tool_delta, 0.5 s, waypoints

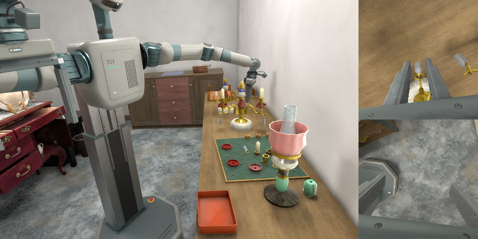R -297 152 392, 0 100 0, -61 0 -79, 128. L 453 485 1485, -12 99 6, -49 -1 -87, 28. Base. Camera 594, -3 37 93, 100 9 0

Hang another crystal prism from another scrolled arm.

R500500500500500500500 L532604386487517516504 B500500500
